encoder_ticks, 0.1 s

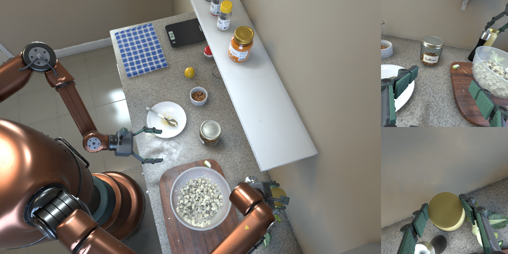R joints -25 81 38 84 -121 69 36, 416 -841 201, 38 -51 -77, -80 -60 0, 71. L joints 97 8 -111 112 -5 -59 -60, 391 -334 146, 48 -77 -41, -85 -53 0, 114. Torso joints 483. Camera 177 -589 1156, 32 17 -93, 47 -88 1
1765,2966,2485,3003,670,2837,2460,71,3150,2141,786,3322,1986,1378,1361,114,483

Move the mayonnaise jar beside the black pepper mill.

1807,2949,2413,2970,664,2778,2436,62,3149,2143,786,3323,1984,1378,1362,115,483
